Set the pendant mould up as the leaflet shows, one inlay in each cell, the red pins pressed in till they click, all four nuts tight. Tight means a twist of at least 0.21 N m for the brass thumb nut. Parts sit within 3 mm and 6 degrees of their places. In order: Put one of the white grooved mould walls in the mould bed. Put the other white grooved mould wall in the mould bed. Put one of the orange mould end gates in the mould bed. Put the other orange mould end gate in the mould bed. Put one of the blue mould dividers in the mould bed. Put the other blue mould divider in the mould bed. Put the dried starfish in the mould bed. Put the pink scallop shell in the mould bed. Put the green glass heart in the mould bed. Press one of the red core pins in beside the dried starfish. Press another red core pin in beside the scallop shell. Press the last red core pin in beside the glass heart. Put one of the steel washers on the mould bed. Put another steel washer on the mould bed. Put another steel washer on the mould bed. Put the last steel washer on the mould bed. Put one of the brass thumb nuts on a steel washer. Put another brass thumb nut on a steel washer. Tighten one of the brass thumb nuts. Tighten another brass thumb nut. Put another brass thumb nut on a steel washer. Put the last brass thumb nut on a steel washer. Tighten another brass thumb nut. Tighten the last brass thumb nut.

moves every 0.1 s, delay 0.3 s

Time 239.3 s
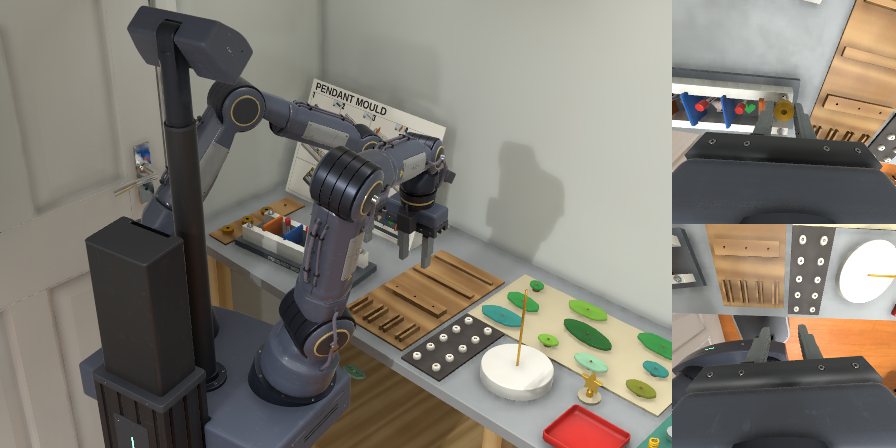C531 R536757640500600500579500439040e502677573 L511787709500600500579500438027e450691678

L499504500
L499504500
L499504499
L499505499
L499505499
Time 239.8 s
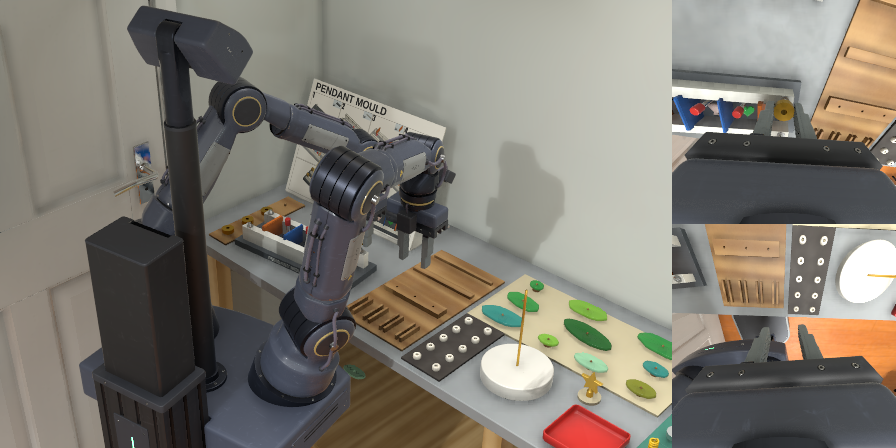C531 R536757640500600500579500439040e502677573 L511790709500600500579500438027e450692679

L499505500
L499504500
L499504500
hold
hold
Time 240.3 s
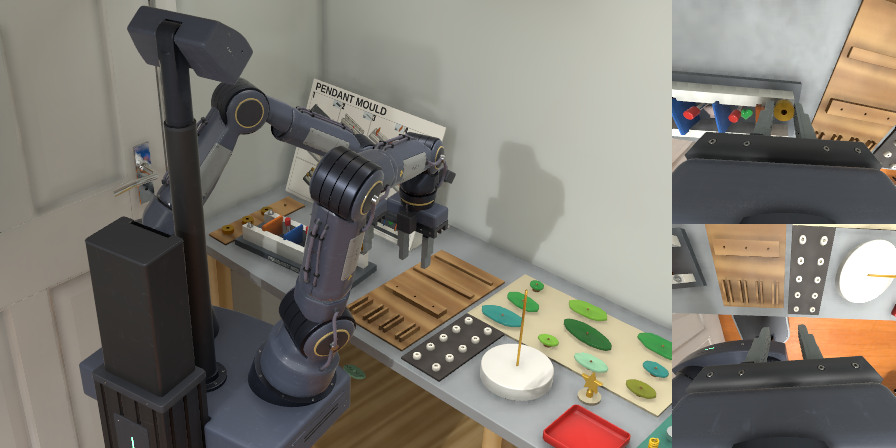C531 R536757640500600500579500439040e502677573 L511793709500600500579500438027e451693679

L498500499500524500500
L498500499500548500500
L498500499500558500500
L499500499500560500500
L499500499500560500500
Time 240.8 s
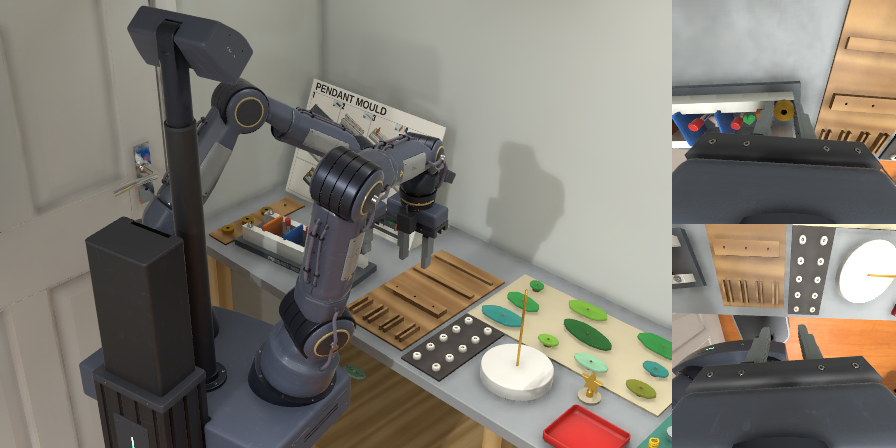C531 R536757640500600500579500439040e502677573 L511793709500600500554500416027e450693683

L499500499500557500500e494505514
L499500500500536500500
L499500500500514500500
hold
hold
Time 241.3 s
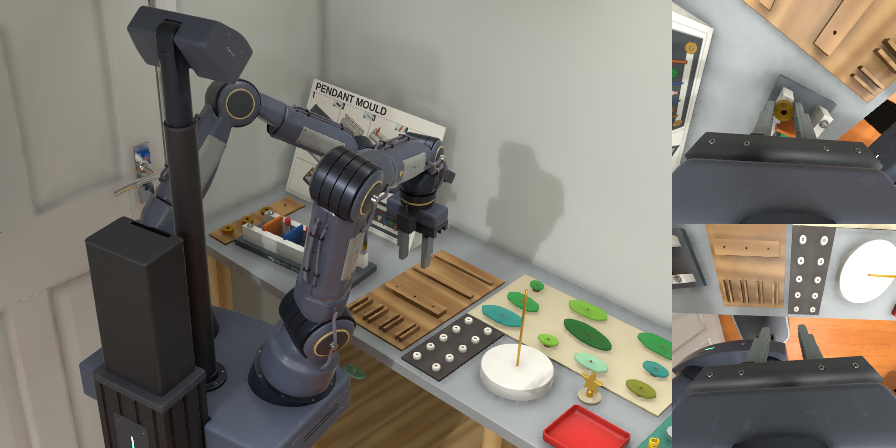C531 R536757640500600500579500439040e502677573 L511793709500600500462500408027e446695690

L499500500500500500510
L499500500500500500508
hold
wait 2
L499499499
L499498499
